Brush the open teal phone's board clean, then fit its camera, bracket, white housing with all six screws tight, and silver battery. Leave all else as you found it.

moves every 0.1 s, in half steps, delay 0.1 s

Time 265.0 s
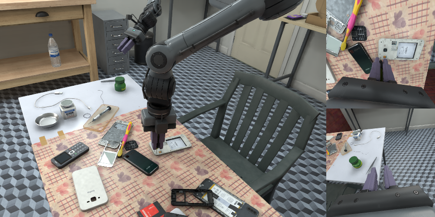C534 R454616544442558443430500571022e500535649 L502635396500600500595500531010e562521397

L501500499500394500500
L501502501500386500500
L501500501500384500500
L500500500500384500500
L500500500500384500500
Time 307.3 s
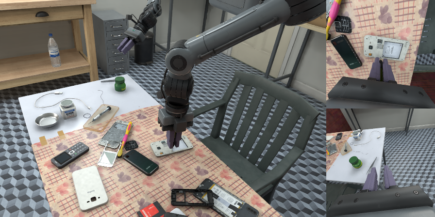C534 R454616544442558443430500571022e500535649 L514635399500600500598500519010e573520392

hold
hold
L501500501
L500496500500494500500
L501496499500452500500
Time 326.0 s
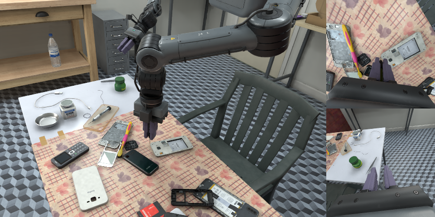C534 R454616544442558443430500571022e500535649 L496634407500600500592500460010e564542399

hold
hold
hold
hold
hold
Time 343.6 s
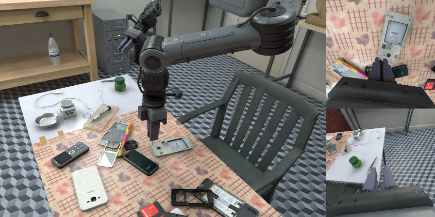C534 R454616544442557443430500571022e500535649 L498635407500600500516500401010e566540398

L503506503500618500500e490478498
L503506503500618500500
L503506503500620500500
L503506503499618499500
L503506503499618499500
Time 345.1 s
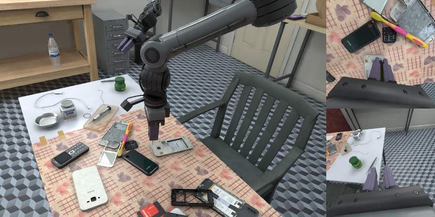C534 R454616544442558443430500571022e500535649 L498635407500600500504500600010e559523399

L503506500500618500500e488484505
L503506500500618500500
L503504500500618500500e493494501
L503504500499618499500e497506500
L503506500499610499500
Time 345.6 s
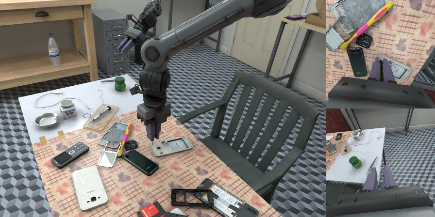C534 R454616544442558443430500571022e500536649 L498635407500600500591500541010e557520400

L503506500500570500500
hold
hold
hold
L501500501
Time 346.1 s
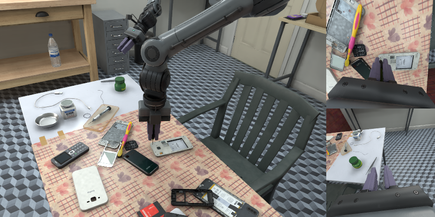C534 R454616544442557443430500571022e500536650 L498635407500600500599500512010e557519400

L500496500500494500500
L500496500500452500500
L501498499500408500500
L500500500500388500500
L500500500500384500500
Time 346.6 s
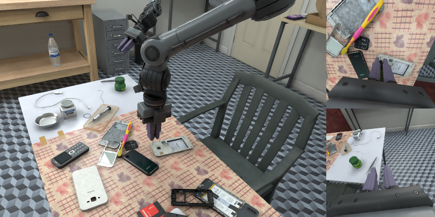C534 R454616544442558443430500571022e500536650 L498635407500600500583500556010e558521399

L500500500500384500500
L500500500500384500500e506518497
L500500500500384500500
L500500503500384500500
L501500501500384500500
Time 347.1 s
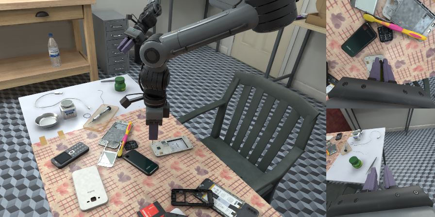C534 R454616544442558443430500571022e500535649 L499634407500600500475500597010e562529398

L500500500500384500500
L500500500500386500500
L499500501500384500500
L499500501500384500500e501516501
L500500500500384500500
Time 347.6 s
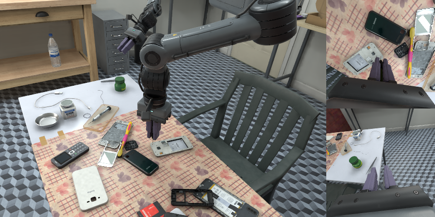C534 R454616544442558443430500571022e500535649 L498634407500600500402500521010e564535397

L499500499500384500500
L499502499500384500500
L499500501500386500500
L500500500500386500500e504512502
L500500500500384500500
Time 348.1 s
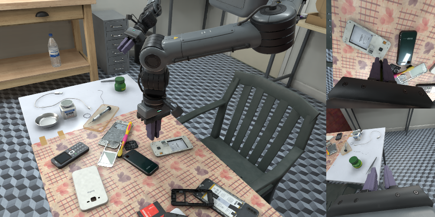C534 R454616544442558443430500571022e500535649 L498634407500600500438500422010e566540398

L499500499500384500500e499504501
L500500500500384500500
L500500500500382500500e500500500
L500500500500384500500e500496500
L499500499501384501500
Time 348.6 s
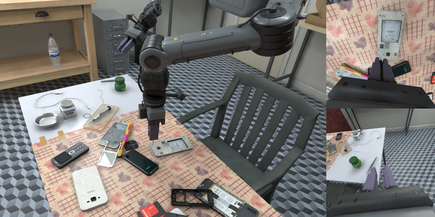C534 R454616544442558443430500571022e500535650 L498634407500600499543499410010e566541398

L500502500501384501500
L501502499500392500500e503514503
L500502500500434500500
L499504499500476500500
hold
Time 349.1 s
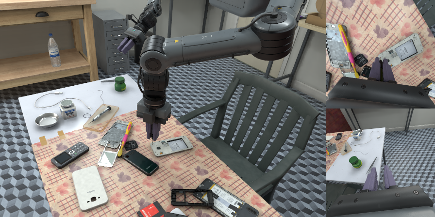C534 R454616544442558443430500571022e500535649 L498635407500600500593500463010e567544399

L501504501500508500500
L503506503500550500500
L503506503500594500500
L503506503500614500500
L503506503500618500500e492480497
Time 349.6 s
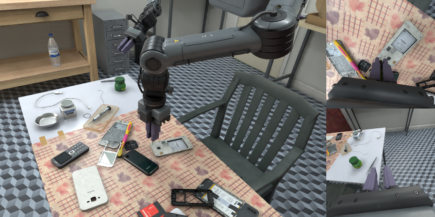C534 R454616544442558443430500571022e500535649 L498635407499600500557500418010e567542398

L503506503499618499500
L503506503499618499500
L503506503500618500500
L504506502501618499500e489480500
L504506502499618499500
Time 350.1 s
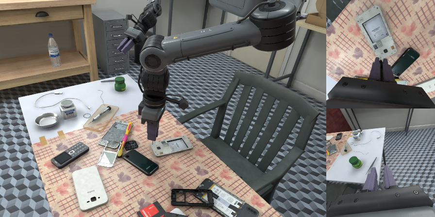C534 R454616544442558443430500571022e500535649 L498635407499600500462500408010e565538398

L504506502499618499500
L504506502500618500500
L504506502500618500500
L504506502499618499500
L504506502499618499500
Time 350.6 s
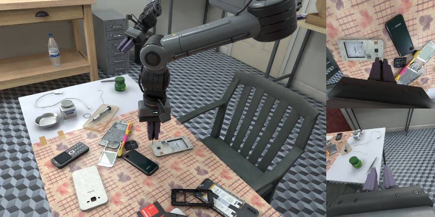C534 R454616544442557443430500571022e500535649 L498635407500600500400500505010e563532398

L504506502500618500500
L504506502500618500500
L504506502499618499500e483476505
L503506500499618499500
L503506500501618499500
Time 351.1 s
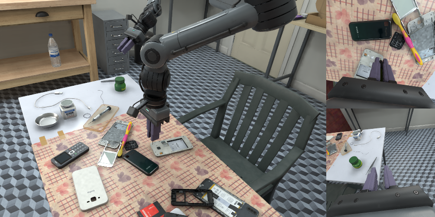C534 R454616544442557443430500571022e500535649 L498635407500600500460500592010e560526398

L503506500500618500500
L503506500500618500500
L503506500499618499500
L503504500499618499500e490492504
L503506500500620500500
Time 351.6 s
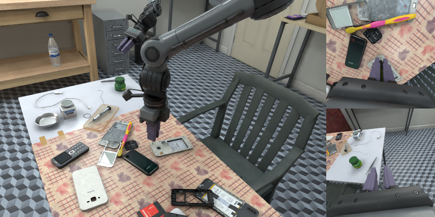C534 R453616544442557443430500571022e500535649 L498635407500600500565500576010e558521400

L503506500500618500500e500502500
L501504501500610500500
L501504501501568499500
L501506501500524497500
hold
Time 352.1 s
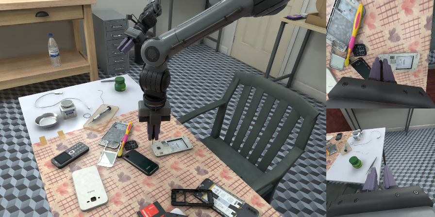C534 R454616544442558443430500571022e500535649 L498635407500600500599500512010e556519400

L503504500500502500500
hold
hold
L501500501
L500496500500492500500
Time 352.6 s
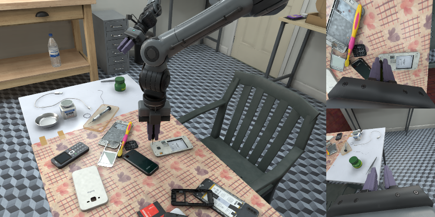C534 R454616544442558443430500571022e500535649 L498635407500600500599500511010e557519400

L500496500500452500500
L501498499500408500500
L501500499500388500500
L501500501500384500500
L500500503500384500500
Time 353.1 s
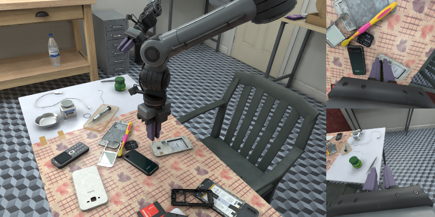C534 R454616544442558443430500571022e500535649 L499635407500600500560500580010e560524398

L499500501500384500500
L500500500500384500500e506518497
L501500499500384500500
L500500500500384500500
L500500503500384500500
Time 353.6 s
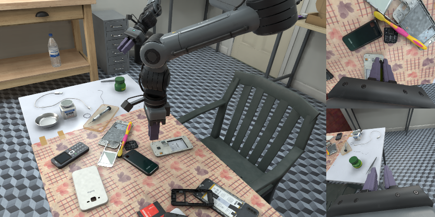C534 R454616544442558443430500571022e500535649 L499634407500600500454500589010e563531397

L499500501500386500500
L500500500500384500500
L500500500500384500500e506516500
L500500500500384500500
L499500501500384500500
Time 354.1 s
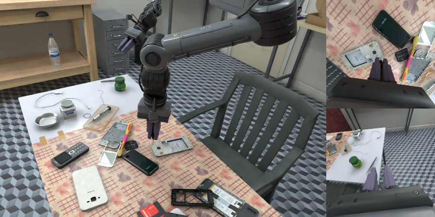C534 R454616544442558443430500571022e500535649 L498634407500600500400500499010e565536397

L497502500500384500500
L497500500500384500500
L500500500501384499500e503514503
L500500500500386500500
L499500499500384500500e499504501
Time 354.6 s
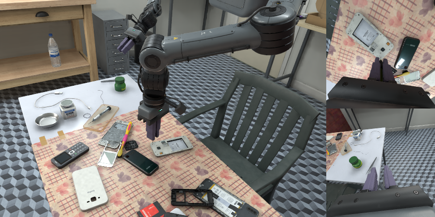C534 R454616544442558443430500571022e500535649 L498635407500600500447500415010e566541398

L500500500500384500500
L499500499500384500500e500498500
L501502499500384500500e499494499
L499498499500384500500
L500500500501384501500
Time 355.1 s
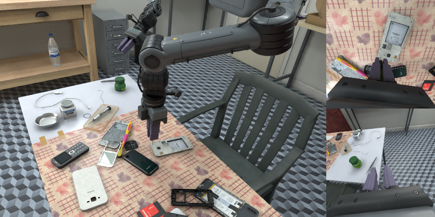C534 R454616544442558443430500571022e500536650 L498634407500600500562500422010e566542398

L503502500500392500500
L501504499500434500500
L500504500500478500500
L500504500
L501504501500508500500
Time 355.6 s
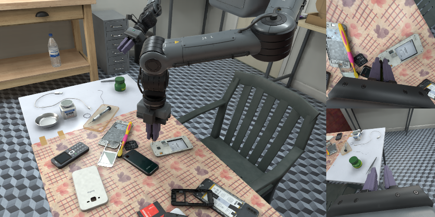C534 R454616544442558443430500571022e500535650 L498635407500600500593500463010e567545399

L501506501500550500500e503490497
L503506503500594500500
L503508503500614500500
L503508503500618500500e494482497
L504510504500618500500e494480497
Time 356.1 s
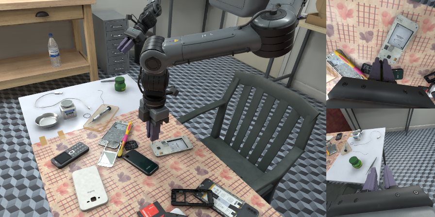C534 R454616543442557443430500571022e500535649 L498635407499600500538500407010e566541398

L504510504499618499500e492484500
L504510504499618499500e494486500
L504512504500618497500e493484501
L507512504501618499500e492482500
L507512504500618500500
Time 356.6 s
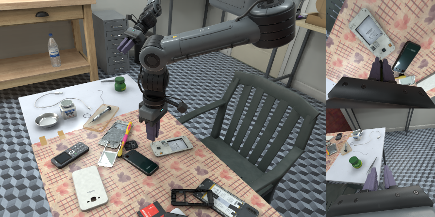C534 R453616543442557443430500571022e500535649 L498635407500600500434500425010e564535398

L507512504500618500500
L507512504499620499500
L506512503499620499500
L506512503500618497500
L507512502500618497500
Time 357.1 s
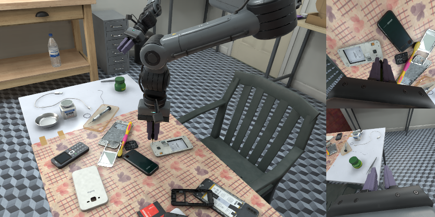C534 R453616543442557443430500571022e500535649 L498635407499600500401499516010e563531398

L507512502500620500500
L507512502500618500500
L507512502500618500500
L506512503499618499500e480476508
L506512503500618497500
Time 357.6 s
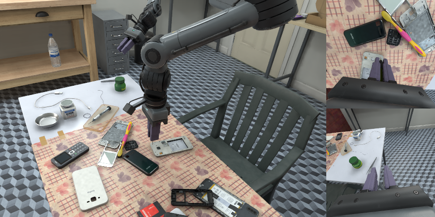C534 R453616543442557443430500571022e500535649 L498635407499600500471500596010e561526398

L504512502500618497500
L506512500500618500500e494494503
L506512500500620500500e494496503
L506512500500620500500e496500501
L504512502499618499500e494504503
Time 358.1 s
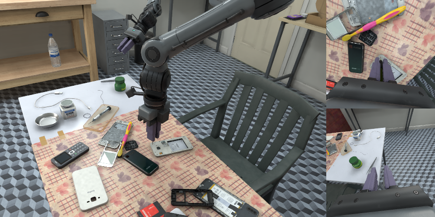C534 R453616543442557443430500571022e500535649 L498635407499600500580501560010e558520400

L504512502499610499500
L506512503500568497500
L506512503500524497500
hold
L506512503500502500500
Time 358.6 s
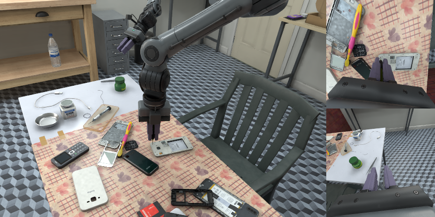C534 R453616543442557443430500571022e500535649 L498635407500600500599500512010e556519400

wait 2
L504510502
L504508502
L503502500
L501496501
L499488501500494500500
